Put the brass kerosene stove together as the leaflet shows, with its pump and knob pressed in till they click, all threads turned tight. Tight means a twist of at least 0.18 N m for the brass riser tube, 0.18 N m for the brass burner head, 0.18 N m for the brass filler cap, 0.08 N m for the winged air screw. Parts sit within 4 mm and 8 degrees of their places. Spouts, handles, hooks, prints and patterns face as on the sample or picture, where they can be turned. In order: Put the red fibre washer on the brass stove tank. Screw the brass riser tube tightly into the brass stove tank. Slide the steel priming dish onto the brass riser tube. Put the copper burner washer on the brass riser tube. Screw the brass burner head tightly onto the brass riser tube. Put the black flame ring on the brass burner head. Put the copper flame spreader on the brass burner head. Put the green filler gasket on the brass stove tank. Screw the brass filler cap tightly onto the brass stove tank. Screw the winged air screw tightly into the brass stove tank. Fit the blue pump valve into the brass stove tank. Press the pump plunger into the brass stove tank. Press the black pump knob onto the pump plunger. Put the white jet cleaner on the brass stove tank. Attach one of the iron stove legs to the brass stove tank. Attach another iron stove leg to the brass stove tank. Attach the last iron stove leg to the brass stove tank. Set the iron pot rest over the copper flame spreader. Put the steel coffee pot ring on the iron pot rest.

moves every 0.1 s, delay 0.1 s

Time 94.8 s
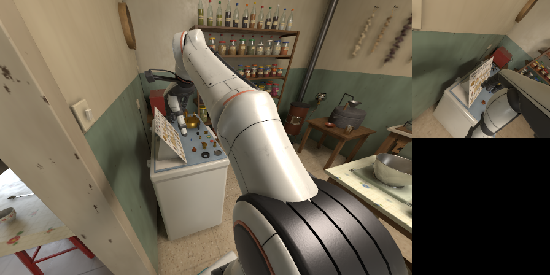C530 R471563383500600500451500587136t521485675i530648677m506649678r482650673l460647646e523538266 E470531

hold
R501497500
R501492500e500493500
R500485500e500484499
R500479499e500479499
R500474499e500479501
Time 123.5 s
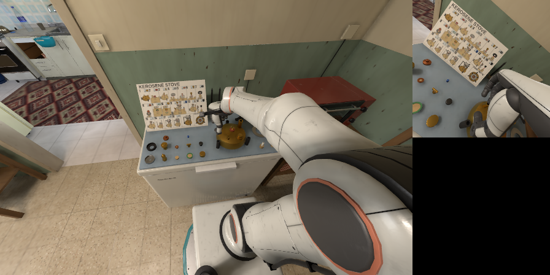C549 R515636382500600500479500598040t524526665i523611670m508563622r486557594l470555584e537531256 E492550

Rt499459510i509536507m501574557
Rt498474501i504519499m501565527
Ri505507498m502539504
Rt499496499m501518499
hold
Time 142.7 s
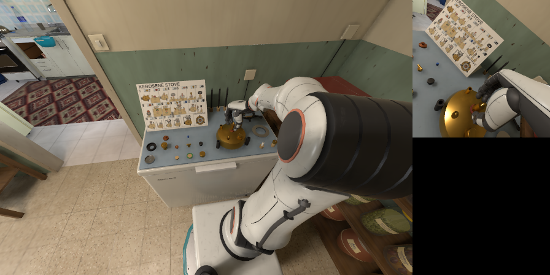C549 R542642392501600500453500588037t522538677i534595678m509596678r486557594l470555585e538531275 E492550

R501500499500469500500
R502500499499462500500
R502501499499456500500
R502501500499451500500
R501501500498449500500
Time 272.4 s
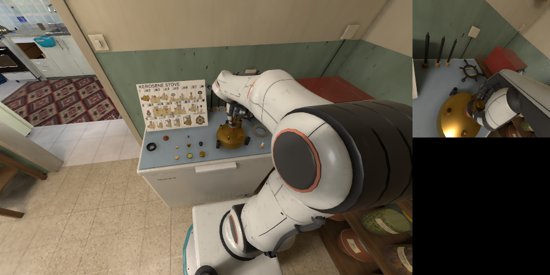C549 R542631392500600500580500561029t521541677i533591678m509590678r485561580l469559572e535531273 E492550

R500502500499520500500
R500502500499520500500
R500502500499520499500
R500502500499521499500
R500502500499521500500
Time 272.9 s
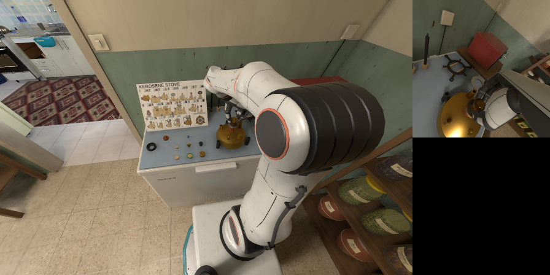C549 R542631392500600500596500527029t521541677i533591678m509590678r485561580l469559572e532533284 E492550

R500502500499520500500
R500502500499520500500
R500502500499520500500
R501502500499513500500t508525492
hold
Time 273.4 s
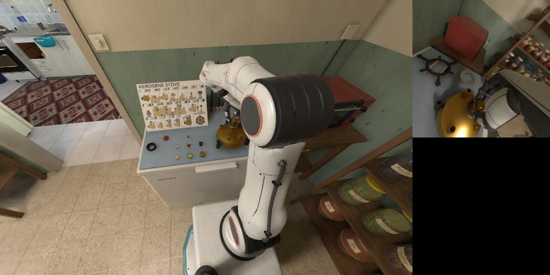C549 R542631392500600500600500492029t519541676i534591678m509591678r485561580l469559572e530536294 E492550

hold
R500502500500504500500
R500502500500508500500
R500502499500510500500
R500502500500510500500
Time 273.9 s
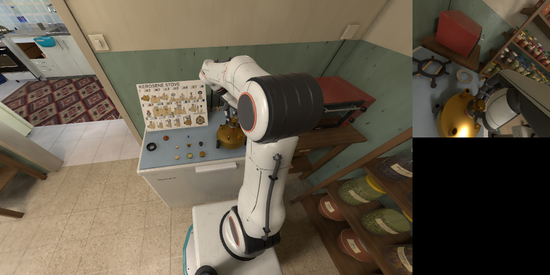C549 R542631392501600500599500483029t519541676i534591678m509591678r485561580l469559572e529537296 E492550

R501502500499507500500t510525492
hold
hold
R500502499500503500500
R500502499500506500500
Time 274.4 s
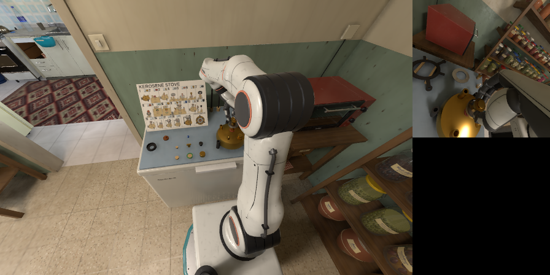C549 R542631392501600500597499476029t519541676i534591678m509591678r485561580l469559572e529537299 E492550

R500502499500507500500
R500502499500506501500t511525493m499488495
R501502499500504501500
hold
hold
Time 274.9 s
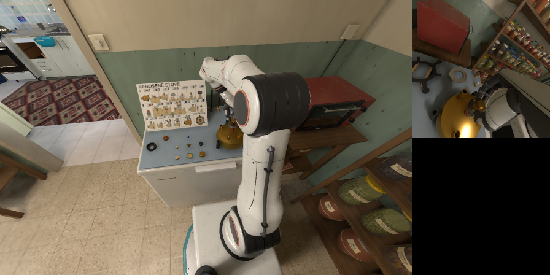C549 R542631392501600500595500468028t520541676i534591678m509590678r485561580l469559572e529538300 E492550

R500502499499503500500
R500502499499504500500
R500502499500505500500
R500502499500505500500t512525492
hold
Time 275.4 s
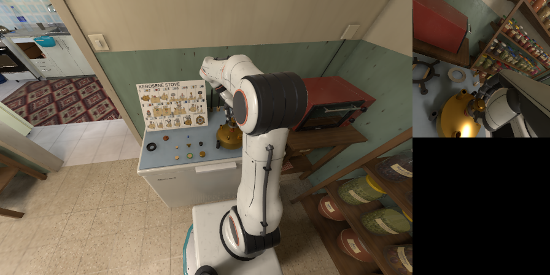C549 R542631392501600500593499464028t520541676i534591678m509590678r485561580l469559572e529539302 E492550

hold
R501500499499495501500t509519495i498490497m500491497
R501498499500488501500t503506499i499497499m500497499
R501497499500487500500t499500500i500501500m500501500
R501496499500489500500t498499500m500502500
